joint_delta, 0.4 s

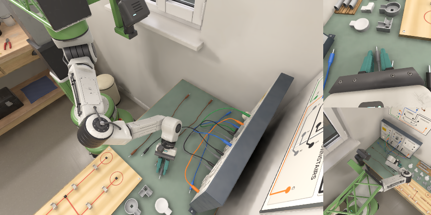R joints 34 83 -129 107 45 -101 -25, 846 -79 880, 29 -71 -64, -92 -38 0, 23. Torso joints 466. Base. Camera 994 -226 1691, -39 43 -81, 76 65 -2

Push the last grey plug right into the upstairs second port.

R502498500498497506500477 B500500500
